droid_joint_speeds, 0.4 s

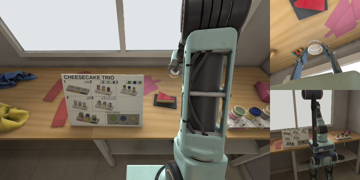R joints -5 31 -22 100 23 28 -15, 630 -123 1017, 40 -9 -91, 24 97 1, 58. Torso joints 400. Base. Camera -1 135 1535, 67 0 -74, 0 -100 0

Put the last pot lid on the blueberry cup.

[0.33, -0.10, -0.06, 0.19, 0.09, -0.06, -0.10, 0.59, 0.000, 0.000, 0.000, 0.000]
